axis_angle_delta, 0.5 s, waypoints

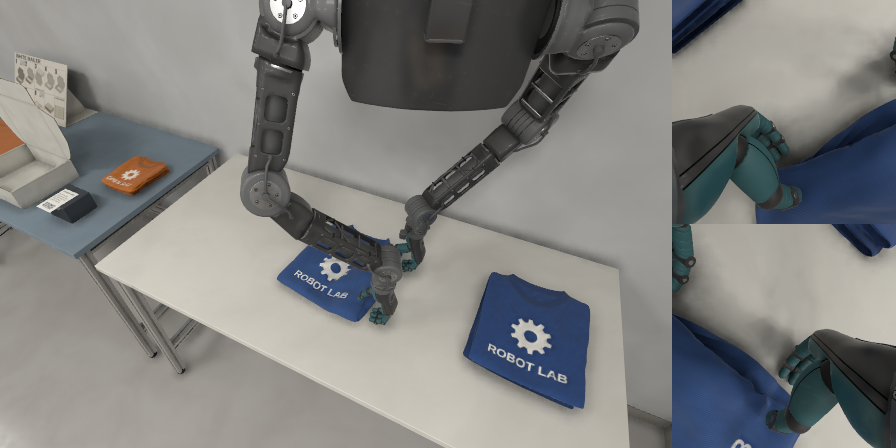R 115 -77 831, -22 -59 -77, 27 73 -63, 44, tips 15 17 124, 21 76 125, 4 76 125, -13 77 122. L -64 6 831, -22 -60 -77, -27 -72 64, 44, tips 15 -17 124, 21 -76 125, 4 -75 125, -12 -78 122. Base. Camera 746 -105 1745, -72 -8 -69, -10 99 0

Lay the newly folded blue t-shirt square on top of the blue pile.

right position: 0.0 -0.2 -0.4; rotation: -0.93 0.38 -0.02 1.1; gripper: 2.9; thumb: 0.0 0.7 0.0; index: 0.0 -0.9 0.0; middle: 0.0 -0.8 0.0; ring: 0.0 -1.0 0.0
left position: -0.2 -0.2 -0.6; rotation: -1.00 -0.04 0.08 0.8; gripper: 2.9; thumb: 0.0 -0.8 0.0; index: 0.0 0.9 0.0; middle: 0.0 0.7 0.0; ring: 0.0 0.9 0.0
base: 0.0 0.0 0.0
